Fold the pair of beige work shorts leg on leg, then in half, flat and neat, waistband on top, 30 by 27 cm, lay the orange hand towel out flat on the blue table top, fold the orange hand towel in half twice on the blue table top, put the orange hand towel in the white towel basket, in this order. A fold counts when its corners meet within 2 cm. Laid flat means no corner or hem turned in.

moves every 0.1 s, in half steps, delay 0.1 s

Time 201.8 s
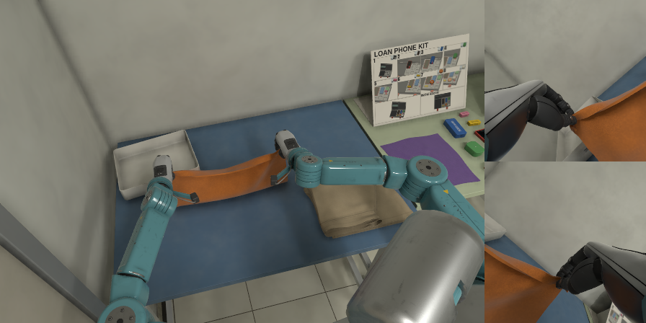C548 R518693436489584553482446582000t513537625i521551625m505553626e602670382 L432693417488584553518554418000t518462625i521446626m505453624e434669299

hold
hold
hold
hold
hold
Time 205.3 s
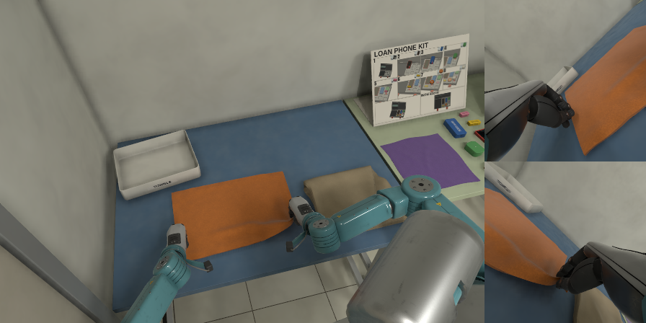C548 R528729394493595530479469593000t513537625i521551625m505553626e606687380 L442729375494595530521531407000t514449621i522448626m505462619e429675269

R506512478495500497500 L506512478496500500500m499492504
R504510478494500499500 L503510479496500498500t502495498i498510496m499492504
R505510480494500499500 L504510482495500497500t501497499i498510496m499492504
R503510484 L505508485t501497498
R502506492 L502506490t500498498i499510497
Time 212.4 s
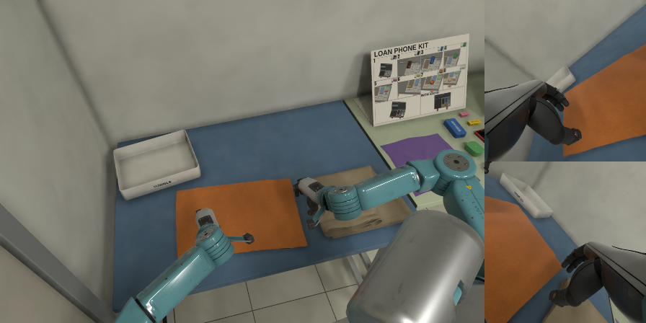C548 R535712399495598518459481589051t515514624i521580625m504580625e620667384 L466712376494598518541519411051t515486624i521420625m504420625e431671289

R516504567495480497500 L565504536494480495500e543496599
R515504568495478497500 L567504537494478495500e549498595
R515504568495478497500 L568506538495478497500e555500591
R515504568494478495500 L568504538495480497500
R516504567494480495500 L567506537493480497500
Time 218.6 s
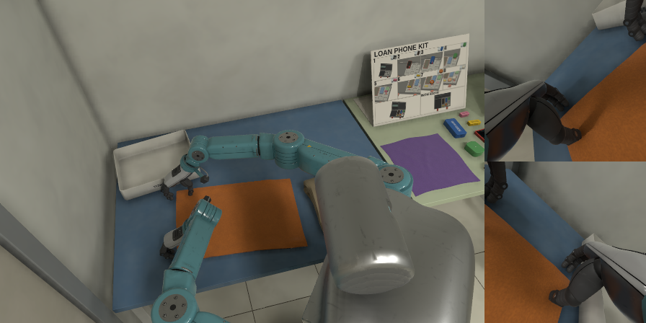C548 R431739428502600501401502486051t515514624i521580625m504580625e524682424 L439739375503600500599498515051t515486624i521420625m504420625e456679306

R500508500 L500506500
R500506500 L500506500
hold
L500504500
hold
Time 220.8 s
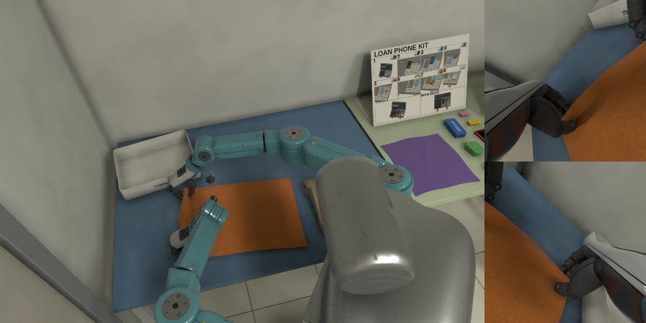C548 R436740429502600501401502486012t515531624i521561625m504557626e529682429 L444740375503600500599497514011t515468624i521439625m504444625e457680307

R505506503t500504500i500496500m500494499 L506504501t500497500i500504500m500505500
R506504501i500495500m500494499 L506504501t500497500i500505500m500506500
Rt500504500i500495500m500494499 Lt500497500i500505500m500506499
Rt500505500i500493499m500494499 Lt500496500i500505500m500507499
R501506503t501500500i499492499m500494499 Lt501500500i500506500
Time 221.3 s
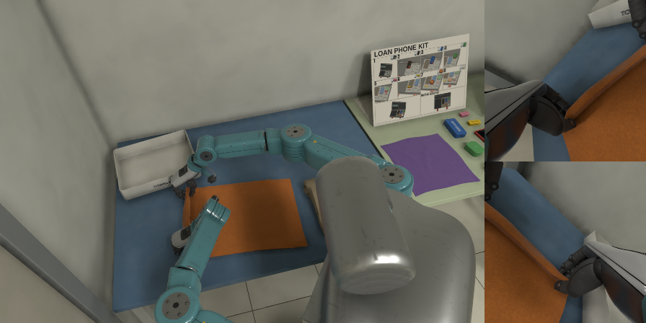C548 R437739429502600501401502486006t514533625i522558626m504552626e530682430 L444739375502600500599498515005t515466625i521445626m503448627e457680307

Rt501503499i499496499m501497499 Li500507499m501503499
Rt502519494i498487495m501493496 Lt500499500i500508498m501502498
Rt504533487i498478490m501489494 Lt501483495i498511495m501508496
Rt506542480i498473486m501485492 Lt503469488i497518491m501513493
Rm502486492 Lt505459480i497524486m502517491
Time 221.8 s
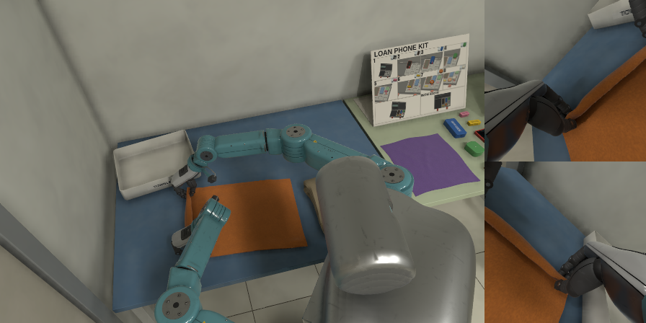C548 R437740429502600501401502486001t515535625i521553625m503550626e530682430 L445739375502600500599498514001t515466624i521450625m503449627e457680307

L500506500
Rt505539480m501485491 Lm503516491
Ri498475487
Rm501484491 Li497525486
Lm502517490
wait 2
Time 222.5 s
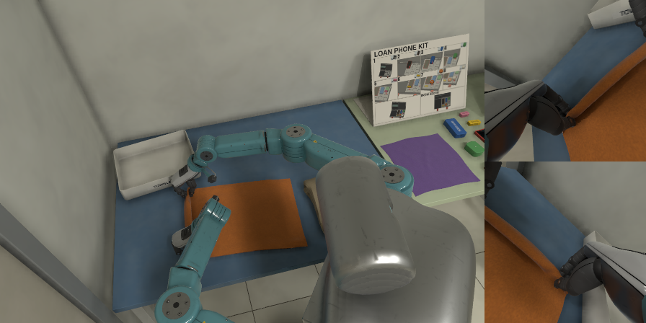C548 R437740429502600501401502485000t516535625i520551625m504550626e530682430 L445739375502600500599498515000t515464624i522449625m504449627e457680307

R502500501 L500500500
R504492502t504540479 L503492499
R508482502 L506482501
R508474502 L508474502
R508472502i498475487 L508472502
R508472502 L509474500
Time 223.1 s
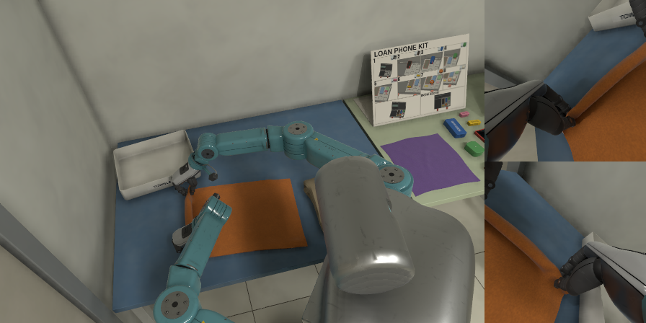C548 R438736429502600501401502485000t517536625i520551625m504550626e532680433 L446735376502600500599498515000t515464624i522449625m504449627e457678307

R506476501m501484491 L509476500t505462480i497526486
R506480501 L506480501
R504488502m501484491 L502488501
hold
hold
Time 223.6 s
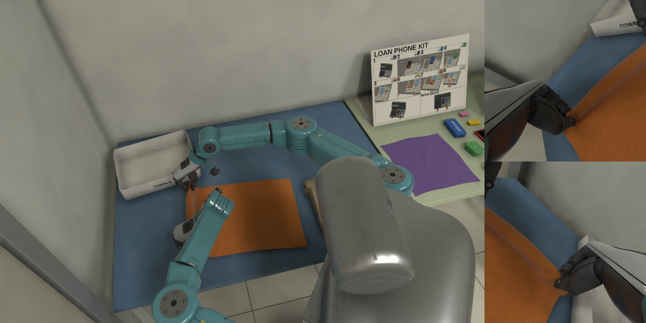C548 R440731430502600501401502486000t517535625i521551625m504549626e534678434 L448730376502600500599498514000t515464624i521450625m504449627e457676308

hold
R506494501 L504494500e500490500
R511488501499502502500 L511488501499502502500
R517480501498502504500 L515482500500502504500
R519478502498500504500 L517478501500502504500
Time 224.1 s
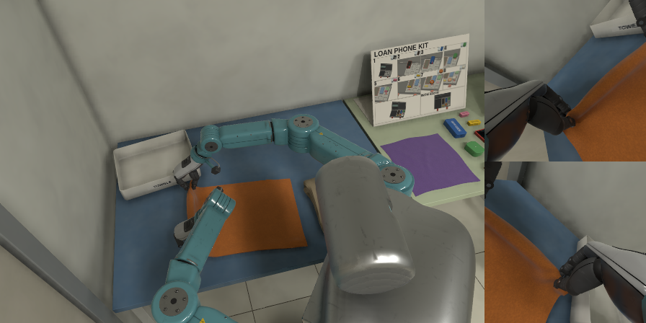C548 R442728430501600500401501486000t517535625i521551625m504549626e537677436 L449728376501600500599499514000t515464624i521450625m504449627e457674308

R521476503500500504500 L519474502500500504500
R522474501500502504500 L522474501498500504500e504472511
R523474502499502506500 L522474501497502505500e506460511
R523474502 L520474500499502506500e508456512
R522474501498500504500 L520474500500500504500e508462510
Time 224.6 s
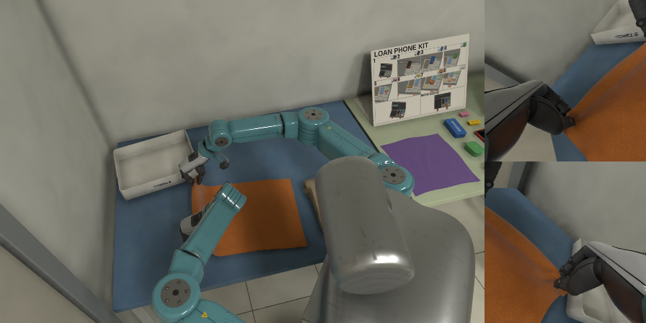C548 R447722430496600500401496487000t517535625i521551625m504549626e545674442 L454721376496600500599504513000t515464624i521450625m504449627e458666311

R520476500498502504500 L517476501498500504500e508470510
R517480501498502504500 L514480502e507474508
R513486501498500504500 L513484501499500502500e506476505
R506492501
R503498499 L503498499
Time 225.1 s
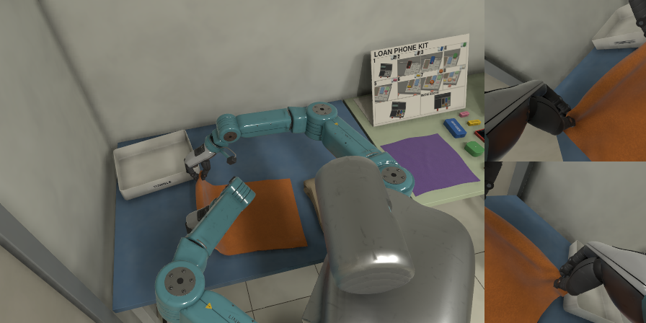C548 R451717430493600499401493488000t517535625i521551625m504550626e550673444 L458717376493600499599507513000t515464624i521449625m504449627e460660312

hold
R500500500 L500500500
hold
B497498500
B489493500
B478485500
B467477500
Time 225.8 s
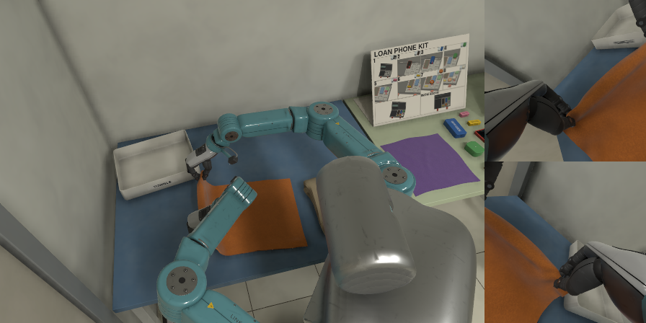C548 R453717430494600499401493488000t517535625i521551625m504550626e552673444 L460717376494600499599506513000t515464624i521449625m504449627e462660313

B458471500
B452468500
B450466500
B452467500
B456469500
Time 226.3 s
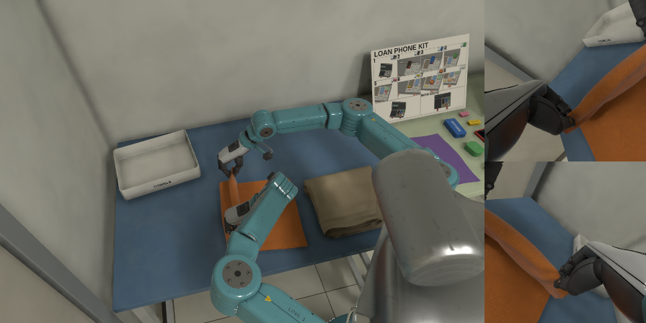C548 R481717433493600499401493488000t517535625i521551625m504550626e579673447 L488717379494600499599506513000t515464624i521449625m504449627e490660315

B462474500
B471480500
B483488499
L496502500500500500500 B494496500
hold
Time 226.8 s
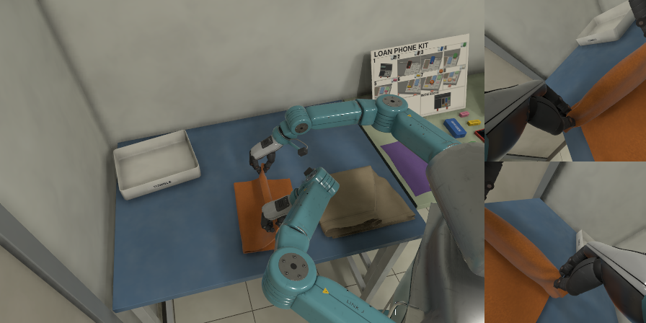C548 R504717435493600499401493488000t517535625i521551625m504550626e602673449 L511717381493600499599507512000t515464624i521449625m504449627e512660318

hold
hold
hold
hold
hold
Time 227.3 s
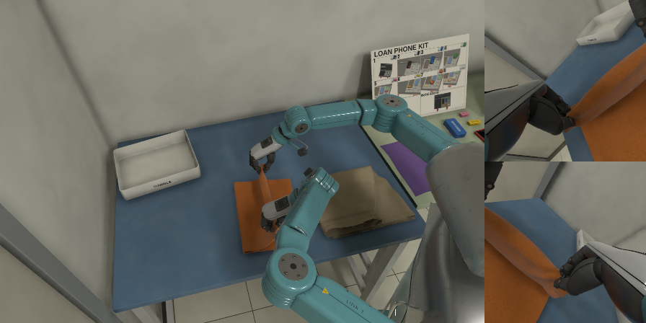C548 R503717435493600499401493488000t517535625i521551625m504550626e602673449 L510717381493600499599507512000t515464624i521449625m504449627e512660318

R504504500 L504504500
R511508501499500502500 L508508502499500502500e506494507
R514512502 L513510501e507500510
R516512503500502504500 L514512502501500503500e505512509
R517514501 L517514501500502504500e503522508
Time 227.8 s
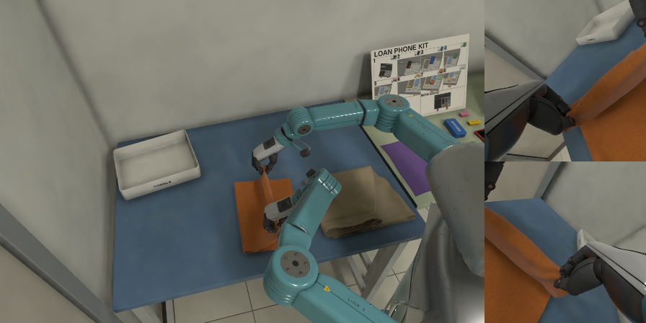C548 R506719435491600499401491488000t517535625i521551625m504550626e605674450 L512719381492600499599508512000t515464624i521449625m504449627e513660319

R517516501498500504500 L517516501e504524511
R518518504498500504500 L519518502500500504500e506524511
R519520502500502504500 L519520502500500504500e507526510
R519522502500502504500 L519522502500502504500e507528510
R519522502 L517522501498502504500e507528510
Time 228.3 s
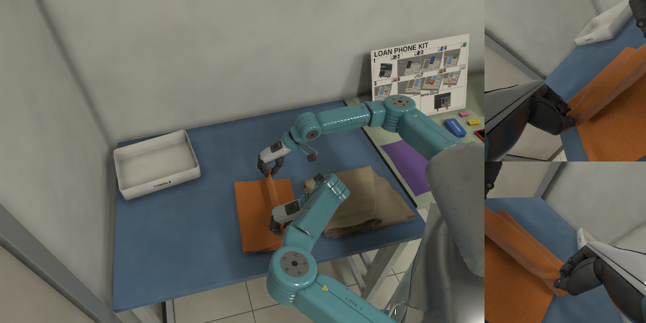C548 R511724436488599499401488489000t517535625i521551625m504550627e611677452 L517724382488599499599512511000t515464624i521449626m504449627e514667322

R518524504498500504500 L515524500498500504500e508530510
R517522501 L514522502500500504500e509528509
R517522501498502504500 L515524500
R514524502 L515524500
R513524501501500503500 L513524501499500502500
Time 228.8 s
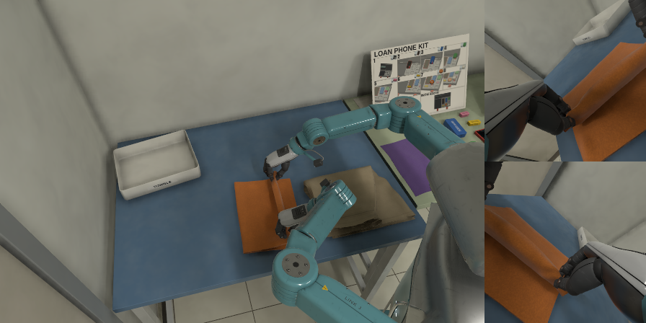C548 R515729436485599498402485490000t517535625i521551626m504550627e616679453 L520729382485599499598515511000t515464624i521449626m504449627e516673323

R513524501501500503500 L510522502498500504500e509524509
R511520501 L511520501e506530505
R508520502499500502500 L509518500e505528503
R506516501 L506516501501500503500e506524501
R506512501 L506514501e506520501
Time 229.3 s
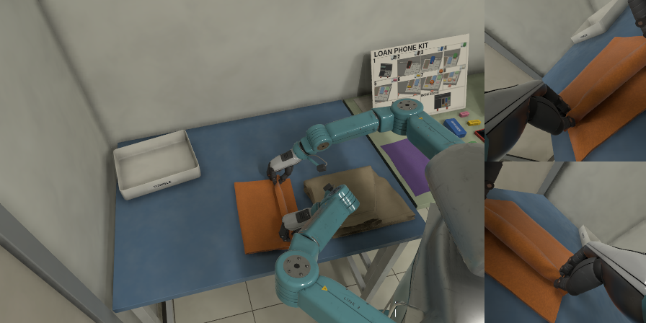C548 R517735436483599498402483490000t517535625i521551626m504550627e619681453 L523735382483599498598517510000t515464624i521449626m504449627e518680325

R504508500 Le503514499
L500504500
hold
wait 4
R497500501 L498500499
hold
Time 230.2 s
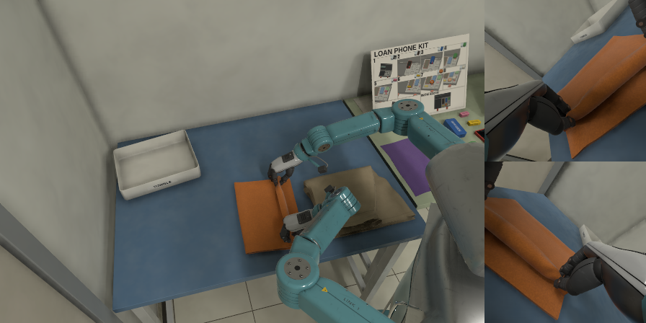C548 R518736436483599498402483490000t517535625i521551626m504550627e620682453 L523736382483598498598517511000t515464624i521449626m504449627e519682325

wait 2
Rt503540480 L502500501t505463481m501517490
R502500501t501526489i499488494m500496496 L502500501501500498500t503476489i499513493m500505495
R504500502t499498498i500512500m500512498 L504500500t501503499i500485502m500488499
R504498500501500498500t498477500i500532501m500529499 L504500500499500497500t500523501i500475501m500470499
R504498500t496471500i499526499 L504498500t500528501i499471500m501472500
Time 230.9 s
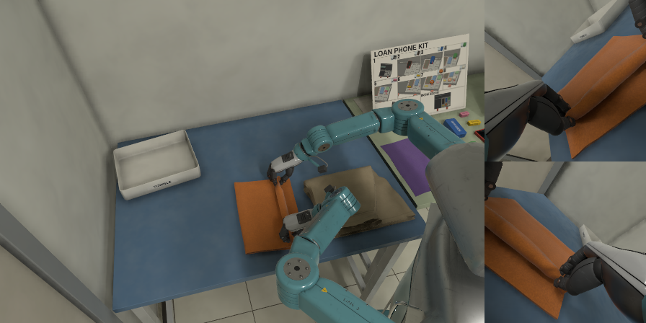C548 R518736436483599498402483490007t518536624i522558626m504558625e620682453 L524736382484599499598516511008t516465623i522442626m504442626e519682325

Rt498476500i499521498m500519499 L502498501501500498500i500479498m500480499
R504498502499500497500t499491500i500507499m500509500 L502498501t500509499i500490498m500493499
R504496500t500499500 L503496499501500498500i500497499
R504496500501502498500m500502500 L504496500t500499500
R503496499501500498500i500499500 L504496500499500497500
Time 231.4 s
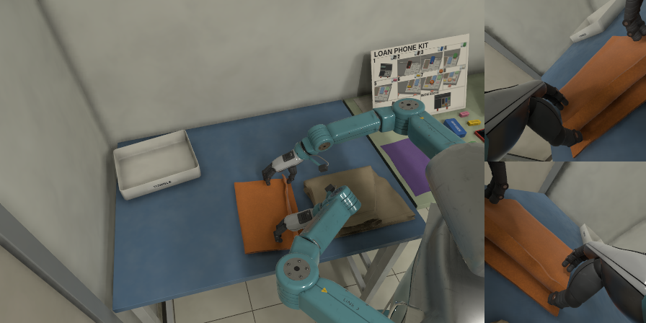C548 R519735436485599498402485490058t515510624i521584625m504583626e620681454 L525735382485599499598515511058t515490624i521417625m504417625e519682325

R502496501501500498500 L504496502
R502494501 L502494501501500498500
R504494500501500498500 L504494502
R504494500499500497500 L504494500501500498500e499490502
R502494501 L504494500
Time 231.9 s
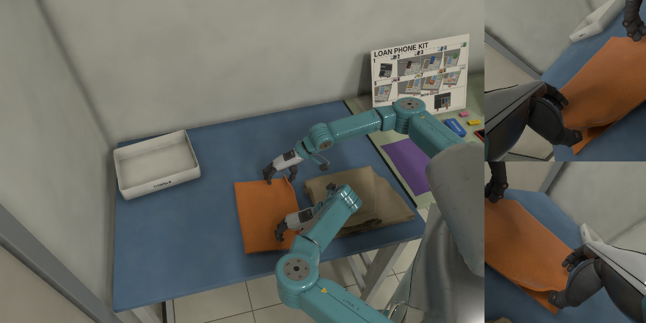C548 R520734437486599499401486490057t515511624i521583625m504583625e620680454 L525734383487599499599513511057t515489624i521417625m504417625e519682325

R502492501501500498500 L503494499499500497500
R502488501502500496500 L502488501
R502484501500500496500 L500482500500500496500
R502478501500500496500 L500476500e493478497
R503474499500500496500 L500474500501500494500e493474497
